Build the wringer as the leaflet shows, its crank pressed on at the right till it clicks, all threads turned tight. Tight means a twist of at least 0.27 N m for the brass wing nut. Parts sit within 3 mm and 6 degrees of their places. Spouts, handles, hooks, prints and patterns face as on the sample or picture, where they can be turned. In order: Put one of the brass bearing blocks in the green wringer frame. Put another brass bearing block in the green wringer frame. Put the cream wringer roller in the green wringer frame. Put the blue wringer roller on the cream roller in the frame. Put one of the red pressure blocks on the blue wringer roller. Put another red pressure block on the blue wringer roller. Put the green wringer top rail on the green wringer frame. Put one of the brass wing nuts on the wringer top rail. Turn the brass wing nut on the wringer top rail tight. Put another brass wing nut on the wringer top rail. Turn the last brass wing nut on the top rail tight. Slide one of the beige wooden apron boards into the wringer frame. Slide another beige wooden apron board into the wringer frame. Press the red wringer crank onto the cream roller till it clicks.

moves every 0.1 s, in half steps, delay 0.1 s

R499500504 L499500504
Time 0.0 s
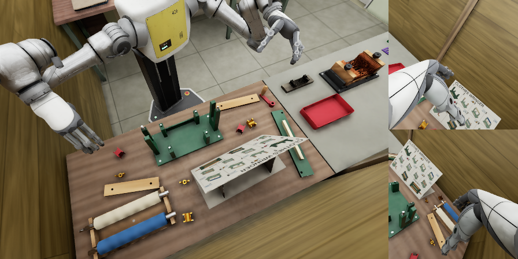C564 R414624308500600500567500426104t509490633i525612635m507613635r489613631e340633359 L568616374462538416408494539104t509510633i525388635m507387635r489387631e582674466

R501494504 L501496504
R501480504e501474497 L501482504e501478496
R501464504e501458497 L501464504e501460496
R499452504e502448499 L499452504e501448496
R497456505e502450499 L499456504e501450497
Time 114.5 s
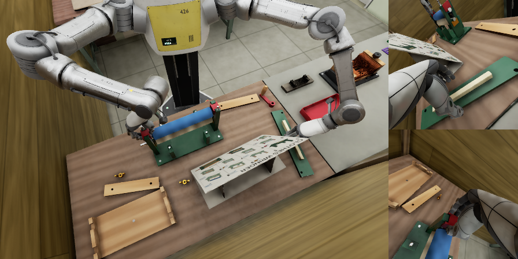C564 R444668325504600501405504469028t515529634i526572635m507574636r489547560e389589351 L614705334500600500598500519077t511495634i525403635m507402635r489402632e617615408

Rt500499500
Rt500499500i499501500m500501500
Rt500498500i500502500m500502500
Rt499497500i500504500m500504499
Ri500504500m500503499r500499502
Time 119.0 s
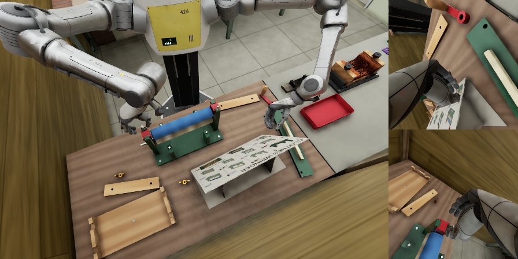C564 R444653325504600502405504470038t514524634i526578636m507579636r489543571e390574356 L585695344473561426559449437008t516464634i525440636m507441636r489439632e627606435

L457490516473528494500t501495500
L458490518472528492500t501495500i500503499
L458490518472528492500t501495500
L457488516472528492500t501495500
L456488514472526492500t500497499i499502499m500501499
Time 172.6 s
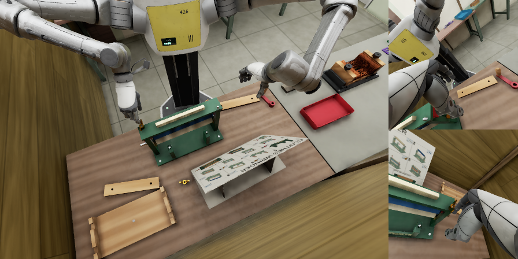C564 R440659343500600500504500400028t514521634i516583636m507547580r489543571e362566377 L556651368500600500540500408077t511495634i525403636m507402636r489402631e611583409

R529502499i501496500
hold
hold
hold
Ri500501500
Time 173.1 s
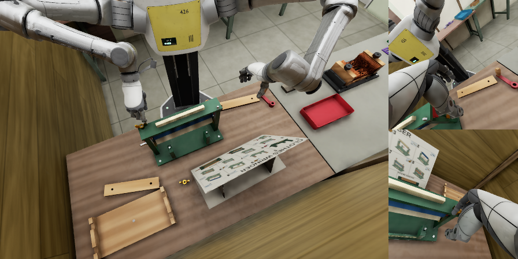C564 R445659343500600500504500400026t514521634i516579635m507547580r489543571e368565373 L556651368499600500540500408077t511495634i525403636m507402636r489402631e611583409

hold
Ri500502500
R498504501
Ri500503500
hold
Ri499503500
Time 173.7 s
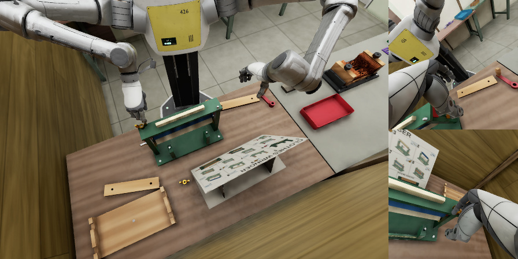C564 R445659343500600500504500400026t514521634i517579635m507547580r489543571e368565373 L556651368499600500540500408077t511495634i525403636m507402636r489402631e611583409

hold
R499502498
R503502484
R505500471e509498495
R501500464e505498496
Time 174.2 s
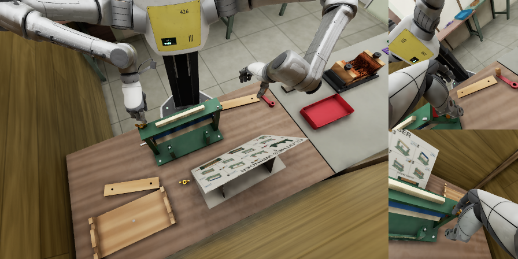C564 R445659342500600500504500400027t514521634i516580635m507547580r489543571e368566373 L556651368499600500540500408077t511495634i525403636m507402636r489402631e611583409

R495502466
R493504479
R496502493
hold
Ri500501501
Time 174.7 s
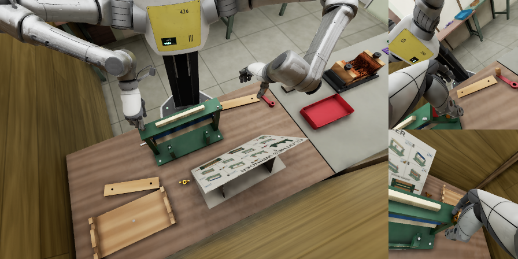C564 R445659335500600500504500400027t514521634i516581635m507547580r489543571e368566372 L556651368499600500540500408077t511495634i525403636m507402636r489402631e611583409

hold
hold
R492502501i500499499
R480502496
R473502494i500499499
R473502496i500499500
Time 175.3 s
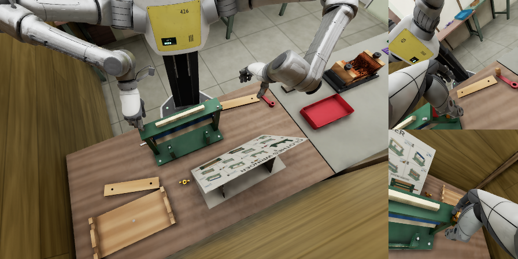C564 R443659334500600500504500400027t514521634i516581635m507547580r489543571e367566373 L556651368499600500540500408077t511495634i525403636m507402636r489402631e611583409

R481500500
hold
R497502503i499500500
hold
hold
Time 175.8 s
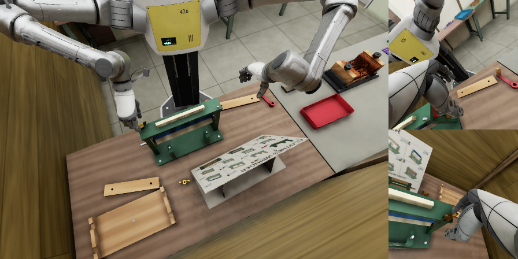C564 R440659334500600500504500400027t514521634i517580635m507547580r489543571e363567375 L556651368499600500540500408077t511495634i525403636m507402636r489402631e611583409

hold
R490500509
R485500518
R482502521
R485502520
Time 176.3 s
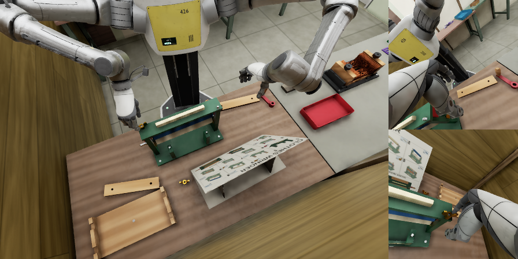C564 R438659335500600500504500400027t514521634i516581635m507547580r489543571e361568377 L556651368499600500540500408077t511495634i525403636m507402636r489402631e611583409

R490502514
hold
Ri500498500
hold
hold
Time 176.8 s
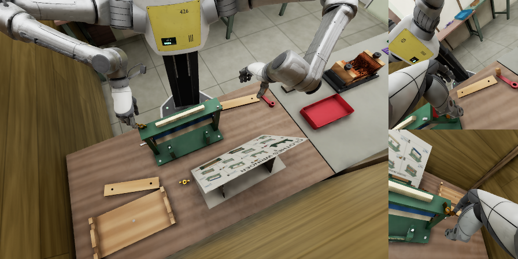C564 R436659337500600500504500400027t514521634i516581635m507547580r489543571e359568378 L556651368499600500540500408077t511495634i525403636m507402636r489402631e611583409

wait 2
R499500504i500498500
Ri500497500
hold
Ri501497500
hold
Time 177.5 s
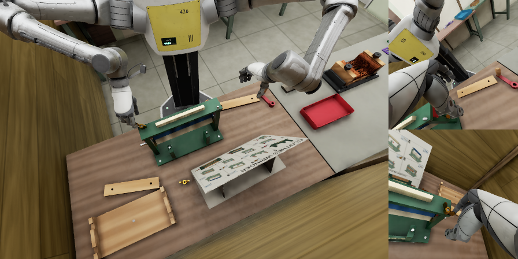C564 R436659338500600500504500400027t514521634i516581636m507547580r489543571e359568379 L556651368499600500540500408077t511495634i525403636m507402636r489402631e611583409

R504502511
R509502528
R513502532
Ri500495499
Ri501492499
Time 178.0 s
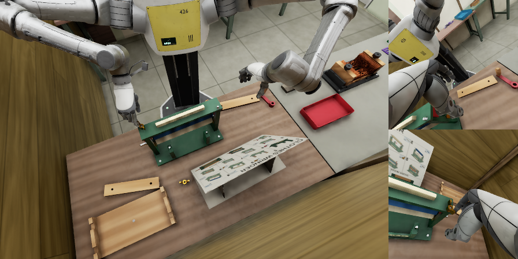C564 R438659341500600499504499400030t514521634i515586636m507547580r489543571e361567378 L556651368500600500540500408077t511495634i525403636m507402636r489402631e611583409

Ri502490499
R500502506i502491499
R502502506i502491499
R514500510
R523500511e527488487
